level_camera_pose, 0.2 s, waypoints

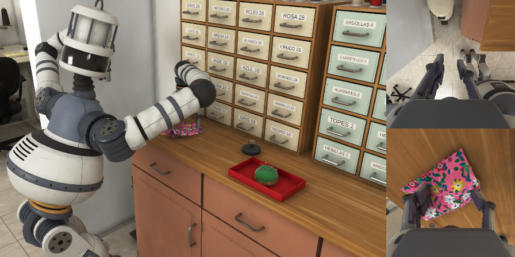R -28 582 1351, 2 100 0, 97 -2 23, 88. L -372 432 1544, 0 100 0, 68 0 -73, 30. Camera 1462, 0 40 92, 100 0 0
R493645588502600500597498523088 L407608636500600500568500427030

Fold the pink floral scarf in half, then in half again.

R494645588486599497596514523088
